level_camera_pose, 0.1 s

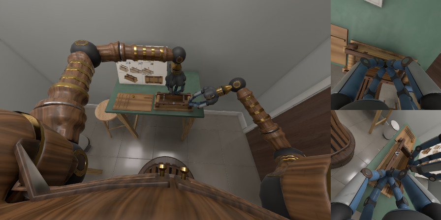R 180 630 449, -76 64 4, 5 0 100, 7, tips 0 -14 178, 11 -1 178, 2 13 179, -7 1 173. L 65 620 539, 0 100 0, 49 0 87, 12, tips 0 16 177, 17 -3 177, -2 -16 177, -14 1 175. Base. Camera 723, 0 85 52, 100 0 0
R545657362424564504505500600007t500500500i500500500m500500500r500500500 L516655385500600500549500587012t500500500i500500500m500500500r500500500 B500500500

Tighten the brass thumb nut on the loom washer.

R545658362424564504505500600000t500503499i496500498m500496498r494500504 L516656385500600500574500568000t500489494i483505490m505517489r515497491
